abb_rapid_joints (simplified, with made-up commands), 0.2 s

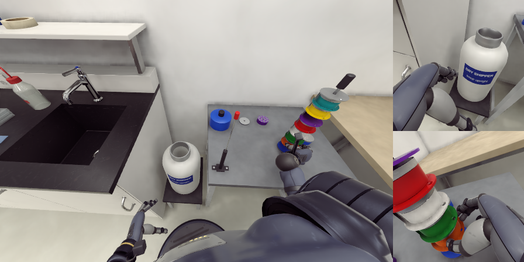R joints -29 15 33 121 -29 -68 134, 297 -616 517, 68 -50 -53, -59 -81 0, 45, tips 15 17 125, 24 77 125, 6 76 125, -10 40 66, -21 39 59. L joints -44 26 -21 134 -2 -33 59, 262 80 432, 11 -63 -77, -98 -18 0, 96, tips 15 12 123, 21 -106 124, 4 -106 125, -13 -107 122, -28 -104 102. Torso joints 649. Base. Head -21 49. Camera 123 -28 1058, 61 -24 -75, -36 -93 0
T_ROB_R: MoveAbsJ [-28.9,15.1,33.1,121.1,-29.1,-68.2,134.4], v10, fine, tool0;
T_ROB_R: g_MoveTo 44.5;
T_ROB_R: Set_thumb [15.0,16.7,124.6];
T_ROB_R: Set_index [23.5,76.5,125.5];
T_ROB_R: Set_middle [6.3,75.9,125.1];
T_ROB_R: Set_ring [-9.8,40.3,66.0];
T_ROB_R: Set_little [-21.4,39.2,59.4];
T_ROB_L: MoveAbsJ [-43.7,25.5,-21.4,134.2,-1.6,-32.9,58.8], v10, fine, tool0;
T_ROB_L: g_MoveTo 96.0;
T_ROB_L: Set_thumb [15.0,12.0,123.1];
T_ROB_L: Set_index [21.1,-105.7,124.2];
T_ROB_L: Set_middle [4.0,-106.2,125.3];
T_ROB_L: Set_ring [-12.5,-106.9,121.5];
T_ROB_L: Set_little [-28.2,-104.4,102.2];
Set_torso [649.2];
Set_base [0.0,0.0,0.0];
Set_head [-21.1,48.9];

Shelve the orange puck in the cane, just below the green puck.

T_ROB_R: MoveAbsJ [-28.5,16.0,32.9,120.5,-28.8,-68.6,134.6], v30, fine, tool0;
T_ROB_R: g_MoveTo 43.5;
T_ROB_R: Set_thumb [15.7,17.3,124.9];
T_ROB_R: Set_index [23.5,76.6,125.5];
T_ROB_R: Set_middle [6.3,76.0,125.0];
T_ROB_R: Set_ring [-9.8,40.4,66.1];
T_ROB_R: Set_little [-21.2,39.2,59.5];
T_ROB_L: MoveAbsJ [-43.7,25.5,-21.4,134.4,-1.6,-33.1,58.8], v10, fine, tool0;
Set_torso [648.2];
Set_base [-0.2,0.0,0.0];
